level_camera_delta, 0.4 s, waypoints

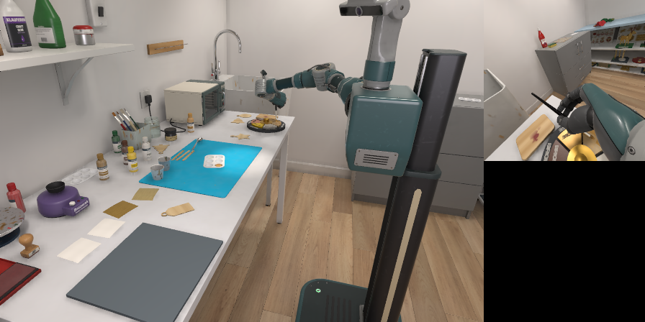R 190 432 1726, -6 64 76, 100 0 8, 4, tips 15 37 124, 24 56 125, 6 56 125, -10 43 56, -22 42 51. Base. Camera 554, 0 41 91, 100 -1 0

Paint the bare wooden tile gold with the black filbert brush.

R501509470500500500496t501516494i498492497m500492496r500500500l500500500 B500500500
